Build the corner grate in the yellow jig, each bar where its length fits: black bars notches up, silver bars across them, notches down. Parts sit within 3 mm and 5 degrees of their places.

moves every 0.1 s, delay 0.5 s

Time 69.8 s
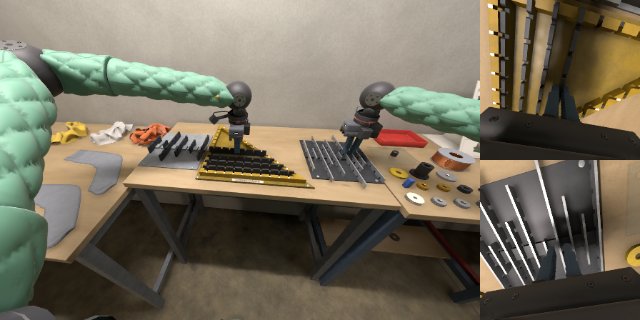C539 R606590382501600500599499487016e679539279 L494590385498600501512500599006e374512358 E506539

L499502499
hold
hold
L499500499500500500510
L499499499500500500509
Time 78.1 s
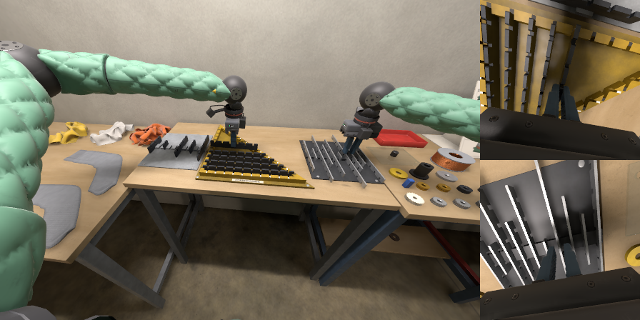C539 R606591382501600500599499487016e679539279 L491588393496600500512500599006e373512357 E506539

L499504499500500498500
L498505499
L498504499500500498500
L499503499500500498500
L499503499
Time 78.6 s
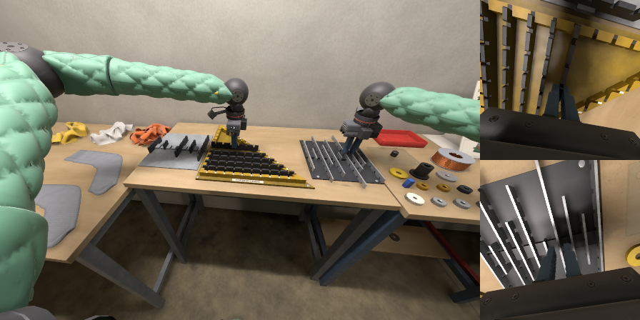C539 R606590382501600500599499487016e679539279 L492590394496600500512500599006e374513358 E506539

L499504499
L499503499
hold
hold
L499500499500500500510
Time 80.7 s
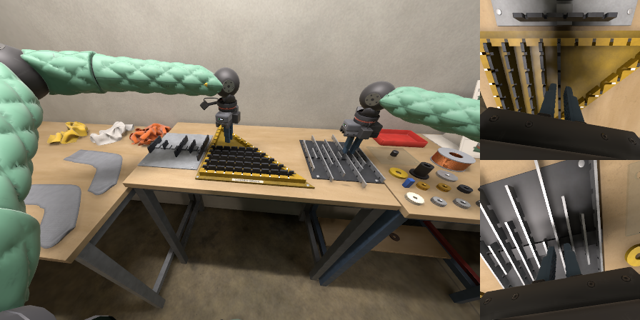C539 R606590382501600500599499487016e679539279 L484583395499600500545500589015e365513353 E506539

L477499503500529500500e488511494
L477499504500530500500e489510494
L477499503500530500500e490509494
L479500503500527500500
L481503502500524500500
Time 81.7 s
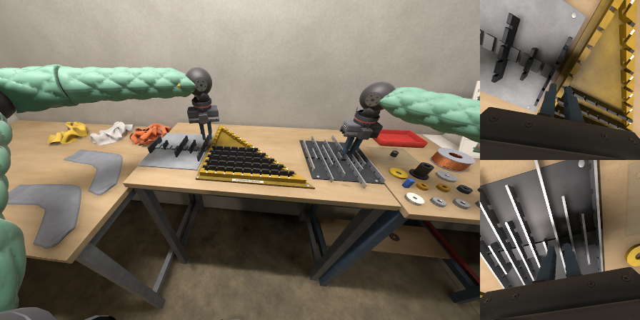C539 R606590382501600500599499487016e680539279 L461584400500600500600500505015e348522343 E506539

hold
L499499499500500500500
hold
hold
hold
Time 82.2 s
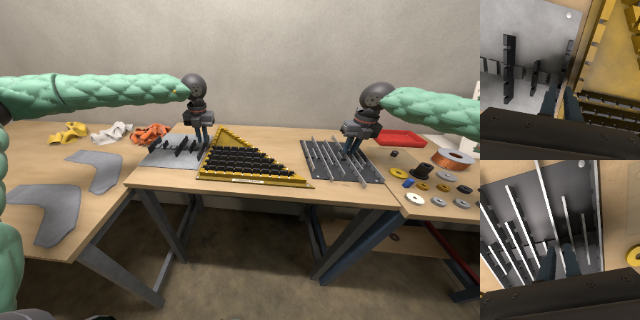C539 R606590382501600500599499487016e680539279 L458588401500600500599500488015e346525342 E506539

L500499499
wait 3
L500504499
L500510498e505503505
L499513498
L499511499
L499508499
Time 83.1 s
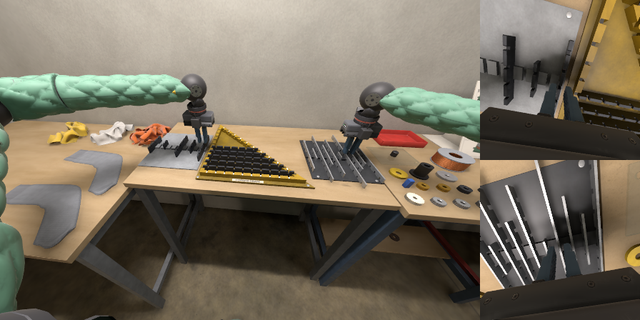C539 R606590382501600500599499487016e680539279 L458588401500600500599500488015e346525342 E506539

L499504499500500500485
hold
hold
hold
L499498499
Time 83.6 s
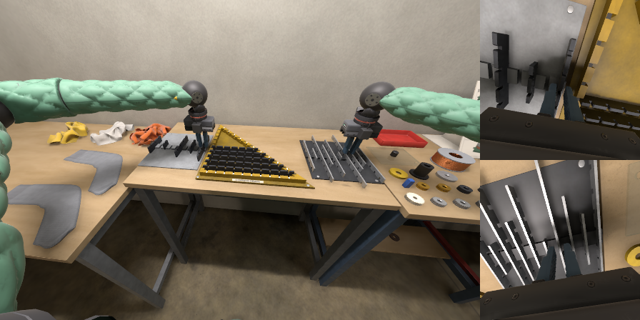C539 R606590382501600500599499487016e680539279 L458594400500600500599500488015e346527342 E506539

L499493499
L499486499
L500476499
L500468499
L502471499500496500500e506490503
L505479500500491500500e508490505
L511487501501484500500e512493509
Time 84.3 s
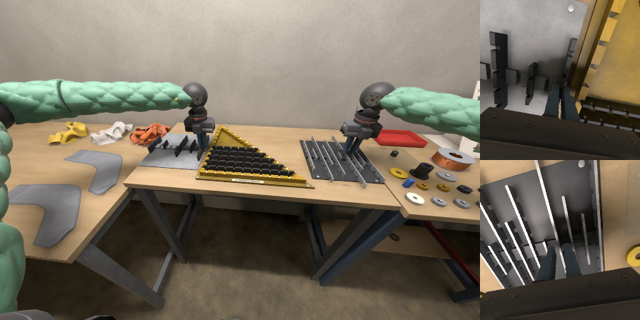C539 R606590382501600500599499487016e680539279 L458593400500600500599500488006e346527342 E506539

L515495501501478500500e516493512
L517498500501474500500
L518498500501472500500
L519498500500471500500
L520498500500470500500
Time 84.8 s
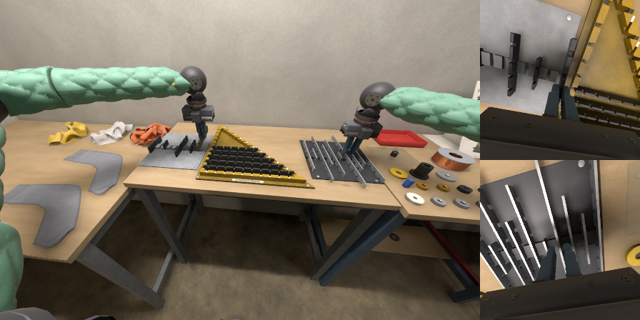C539 R606590382501600500599499487016e680539279 L459581401500600500600500497006e348521343 E506539

L519498500501470500500e522493514
L519498500501470500500e522491513
L519498500501471500500e522493513
L518498501501471500500e522495513
L518498500501471500500e522495513
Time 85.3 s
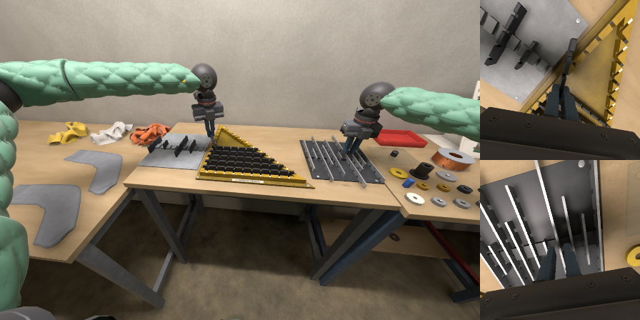C539 R606590382501600500599499487016e680539279 L468580401499600501592501540006e354518347 E506539

L517498500501472500500e521495512
L515498500500476500500e520496511
L512498500500480500500
L509501500501485500500
L506505499501489500500
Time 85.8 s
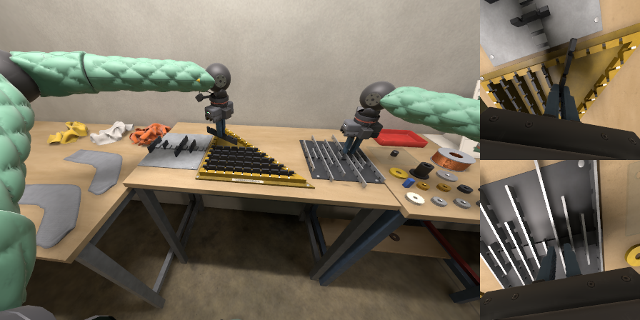C539 R606590382501600500599499487016e679539279 L480580402498600501552500585006e365512353 E506539

L503510499500493500500
L501512499
L500510499
L500505499
L499501499
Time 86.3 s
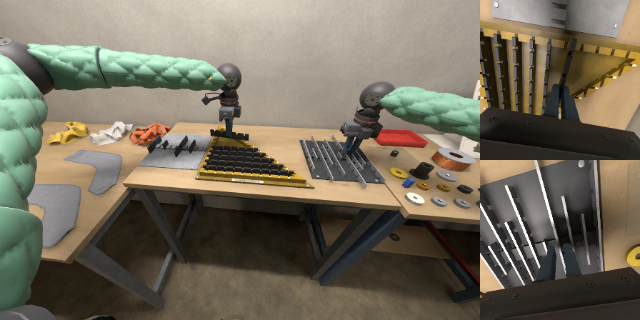C539 R606590382501600500599499487016e679539279 L487581402497600501519500598006e371510355 E506539

hold
hold
hold
L499499499
L500501499500499500500
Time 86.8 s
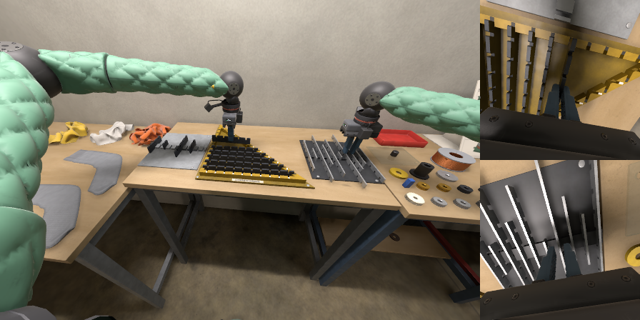C539 R606590382501600500599499487016e679539279 L488587402497600500513500599006e372512357 E506539

L500503499
L500503499
L500502499
L501500499
L502500499
L501502499
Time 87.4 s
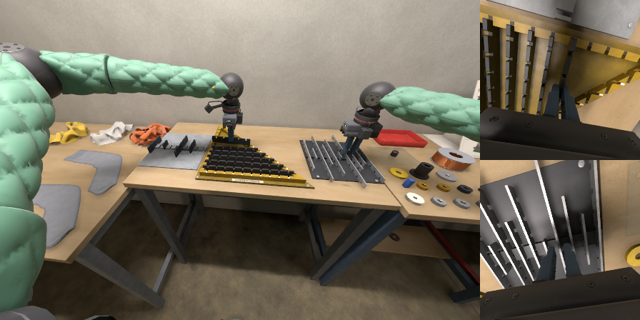C539 R606590382501600500599499487016e679539279 L488588402497600500512500599006e372513357 E506539

L500504499500500499500
L499504499500500498500
L498504499500500497500
L498503499500500497500
L499503499
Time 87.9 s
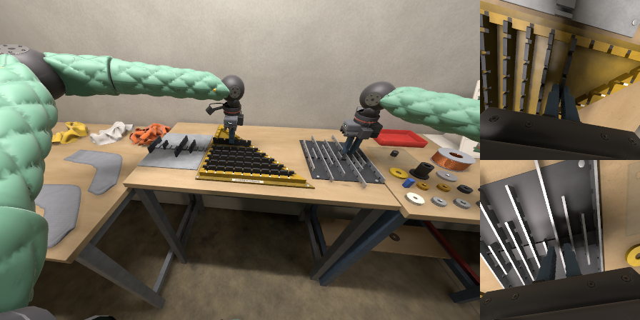C539 R606590382501600500599499487016e679539279 L489589402496600500512500599006e373514358 E506539

L499504499
L499504499e505504504
Le504502503
hold
hold
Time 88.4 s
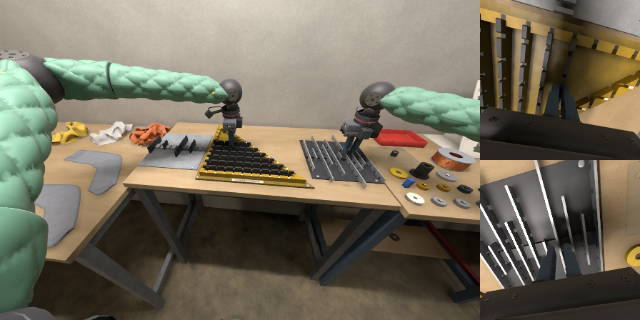C539 R606590382501600500599499487016e679539279 L488593402500600500512500599006e371516358 E506539

L499500499500500500510
L499500499500500500509
L499499499
L499497499
L499495499
L499491499
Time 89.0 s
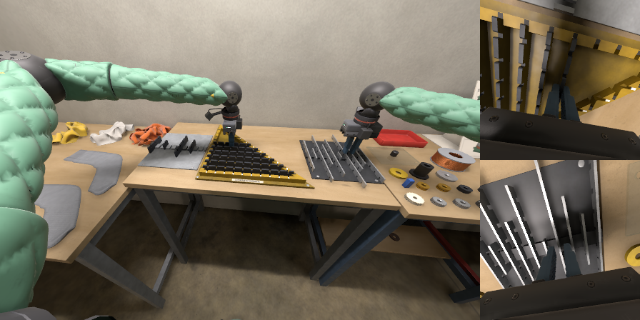C539 R606590382501600500599499487016e679539279 L488594402500600500512500599006e371516358 E506539

L498486499
L497479499500501499500
L494474500500504499500
L486479500500510500500
L478488499500517500500e488501493
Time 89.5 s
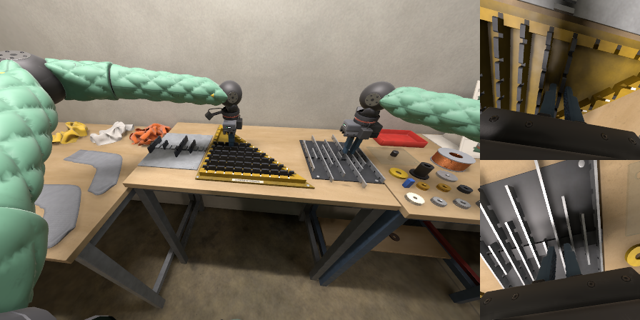C539 R606590382501600500599499487016e679539279 L488593402500600500512500599015e371516358 E506539

L471495499500523500500
L465497500500527500500
L463499500500529500500
L463499499500529500500
L462499499500530501500e477510485
